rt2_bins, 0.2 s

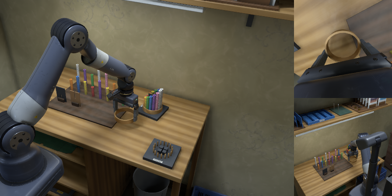R 521 -186 57, 0 1 -100, 16 99 1, 103. Base. Camera -399 -630 831, 78 29 -55, 38 -93 5

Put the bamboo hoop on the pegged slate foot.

0 112 96 133 129 128 130 21 128 128 128
